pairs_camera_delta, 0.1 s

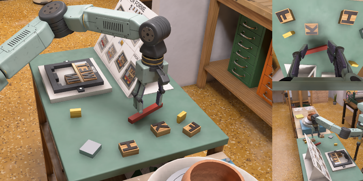R 40 39 1074, -5 83 55, -89 21 -40, 62. Base. Camera 713, 4 -83 -55

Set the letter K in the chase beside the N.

position x=+33 y=+22 z=-16 rotation rx=+0.0 ry=-0.1 rz=-0.7 | base forward=+0 left=+0 turn_left=+0.0
